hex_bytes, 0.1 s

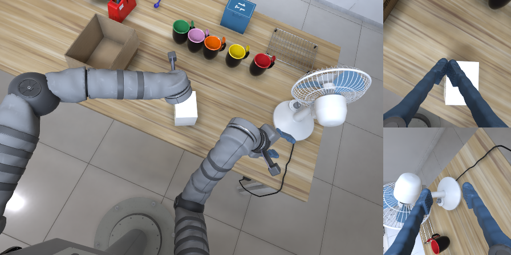R 380 692 180, 78 62 7, -50 68 -53, 56. L 27 791 437, 2 87 50, 100 0 -3, 0. Camera 1000, 11 94 32, 99 -12 0

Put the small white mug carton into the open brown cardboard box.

8008008008008008008BD79087F84481D8007CFAD6
